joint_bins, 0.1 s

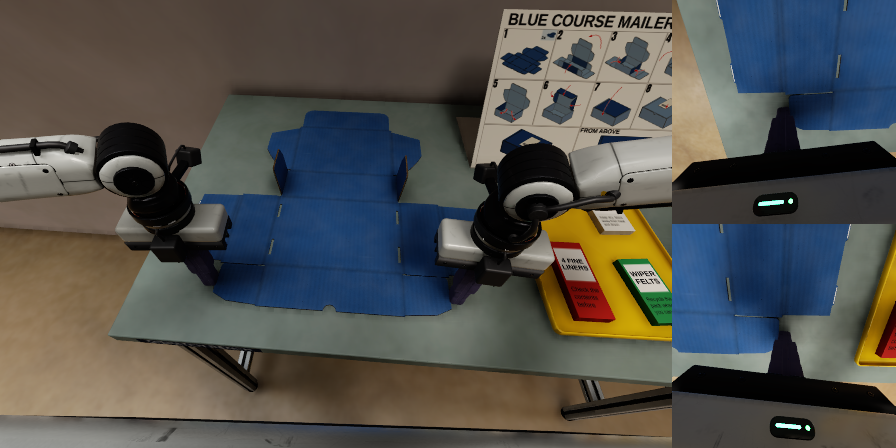R joints 103 44 -124 122 -94 66 -96, 356 -193 14, -2 -2 -100, -14 -99 2, 0. L joints 85 54 -102 119 81 -79 68, 378 226 14, -2 1 -100, 4 -100 -1, 0. Torso joints 387. Base. Head 2 54. Camera 143 2 497, 59 2 -81, 3 -100 0

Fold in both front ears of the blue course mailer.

126 126 132 116 147 133 112 0 128 122 130 114 143 121 118 1 128 128 128 128 128 128
